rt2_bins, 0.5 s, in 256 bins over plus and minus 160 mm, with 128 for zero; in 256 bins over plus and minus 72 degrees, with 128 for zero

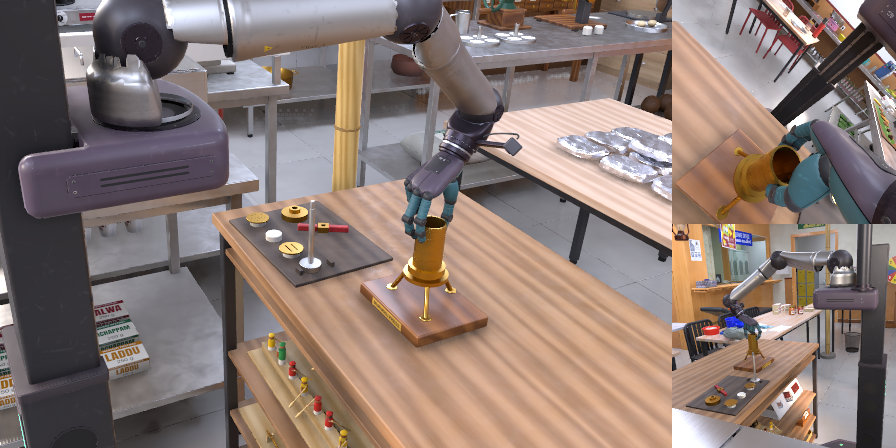R 554 -11 174, 0 0 -100, -99 -17 0, 47, tips 16 15 124, 24 77 125, 6 76 125, -10 43 56, -22 41 51. Base. Camera -172 -894 750, 46 77 -45, 87 -49 5

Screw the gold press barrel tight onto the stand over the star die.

0 128 127 127 127 128 23 169 128 128 128 128 128 128 128 128 128 128 128 128 128 128 128 128 128 128
